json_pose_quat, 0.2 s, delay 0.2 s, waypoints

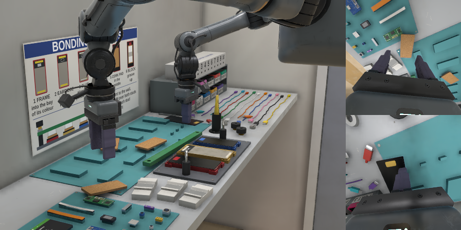R 496 -293 12, 0 0 -100, 13 99 0, 0. L 442 341 112, -1 0 -100, 82 -57 0, 67. Base. Camera -133 1186 476, 40 -87 -27, -91 -42 0
{"right": {"position": [0.496, -0.293, 0.012], "rotation": [0.001, 0.067, 0.998, 0.000], "gripper": 0.000}, "left": {"position": [0.442, 0.341, 0.112], "rotation": [0.001, -0.886, -0.464, 0.003], "gripper": 0.067}, "base": [0.000, 0.000, 0.000]}

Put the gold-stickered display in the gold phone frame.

{"right": {"position": [0.493, -0.314, 0.034], "rotation": [0.001, 0.066, 0.998, 0.001], "gripper": 0.040}, "left": {"position": [0.443, 0.341, 0.112], "rotation": [0.002, -0.887, -0.461, 0.001]}, "base": [0.001, 0.000, 0.001]}
